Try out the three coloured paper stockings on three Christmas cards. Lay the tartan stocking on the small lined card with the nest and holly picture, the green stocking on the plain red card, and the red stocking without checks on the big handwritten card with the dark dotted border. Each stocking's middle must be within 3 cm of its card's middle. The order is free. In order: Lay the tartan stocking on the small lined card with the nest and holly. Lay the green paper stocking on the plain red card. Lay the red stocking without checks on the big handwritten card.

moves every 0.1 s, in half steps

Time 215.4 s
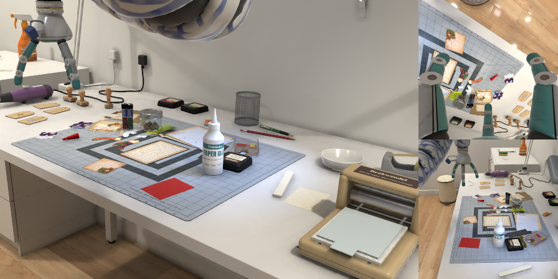C518 R409554518500600500422500563142t500418647i571541647m429541647e447491466

R499498498
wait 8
R502502499t500501500i499500500m501500500
R515512510500508500500t500512500i490494500m510494500e516496509
R532524521500516500500e533492519
R555536539500526500500t500511499i491495499m509495499e544500527
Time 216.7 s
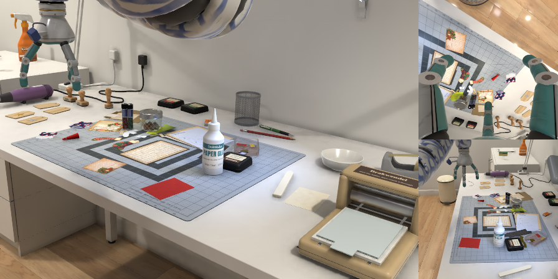C518 R411556520500600500425500566129t500428647i563536647m437536647e449490467

R572542550500534500500t500507499i491495499m509495499
R585544557500540500500t500506500i490495500m510495500
R593544559502544499500t500505500i490494500m510494500
R594542556502544499500t500506500i489494500m511494500
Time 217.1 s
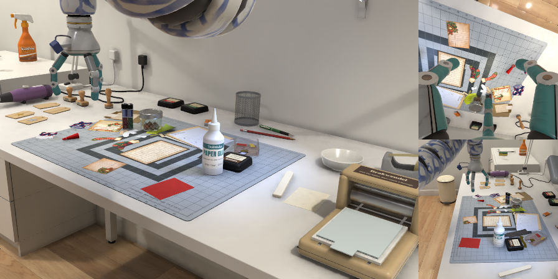C518 R424564529500600499441501581107t500436647i552530647m448530647e457493472

R592538553503542501500t500507500i490494500m510494500
R580530543503534501500t500508500i490494500m510494500e552510525
R565522533502528499500t500508500i490494497m510494497e545490524
R542512519t500508500i490494493m510494493e529482516
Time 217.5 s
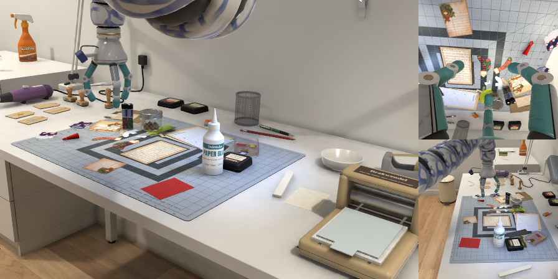C518 R439570537500600500460500592083t500445647i540523646m460523646e465496477

Rt500509500i490494490m510494490e517486511
Rt500509500i489494489m511494489
Rt500512494i490494492m510494492
Rt500512490i491495495m509495495
